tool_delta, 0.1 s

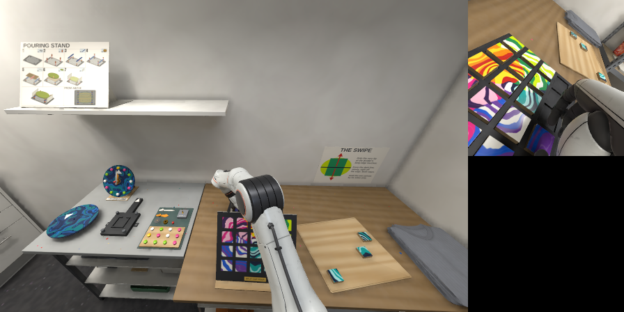R 54 760 605, -7 100 -2, 97 6 -22, 28, tips 24 32 155, 24 100 156, 9 63 99, -14 58 87, -31 56 79. Base. Camera 792, 0 50 87, 100 0 0

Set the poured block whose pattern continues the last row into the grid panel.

R498514485500500500499t500500500i500499500m500499506r499499507l501499505 B500500500
